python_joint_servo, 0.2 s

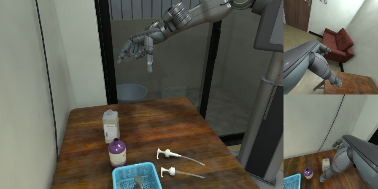R joints 5 64 143 20 -115 117, 479 -544 390, 49 -3 -87, 16 -98 12, 83, tips 18 -13 147, 18 124 147, 7 52 89, -12 48 79, -26 46 71. L joints 10 19 128 2 -77 94, 644 321 328, 71 -47 -52, -51 -85 8, 114, tips 18 13 147, 25 -124 148, 5 -124 149, -15 -125 145, -33 -123 122. Torso joints 820. Camera 1051 -113 647, -72 -50 -48, -56 83 -2
right.servo_j([0.085, 1.119, 2.492, 0.357, -2.011, 2.036])
right.gripper.move(0.083)
right.move_thumb(0.018, -0.013, 0.147)
right.move_index(0.018, 0.124, 0.147)
right.move_middle(0.007, 0.052, 0.089)
right.move_ring(-0.012, 0.048, 0.079)
right.move_little(-0.026, 0.046, 0.071)
left.servo_j([0.173, 0.333, 2.239, 0.027, -1.343, 1.637])
left.gripper.move(0.114)
left.move_thumb(0.018, 0.013, 0.147)
left.move_index(0.025, -0.124, 0.148)
left.move_middle(0.005, -0.124, 0.149)
left.move_ring(-0.015, -0.125, 0.145)
left.move_little(-0.033, -0.123, 0.122)
torso.move(0.820)

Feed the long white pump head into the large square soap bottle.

right.servo_j([0.068, 1.085, 2.452, 0.328, -1.939, 1.933])
right.gripper.move(0.074)
right.move_thumb(0.018, -0.008, 0.148)
right.move_index(0.018, 0.112, 0.149)
right.move_little(-0.025, 0.046, 0.071)
